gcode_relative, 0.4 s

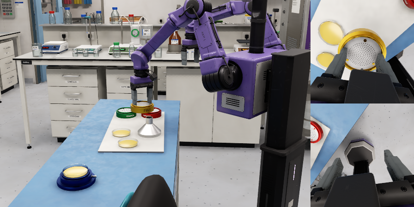R 508 -123 269, 0 0 -100, 0 -100 0, 94. L 439 307 146, 0 -1 -100, -30 -96 1, 65. Camera -724 1392 606, 68 -68 -28, -71 -70 -1

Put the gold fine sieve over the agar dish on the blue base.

T2 G91 G1 X-34.2 Y91.9 Z-2.4 A0.2 B0.0 C0.0 S71.1
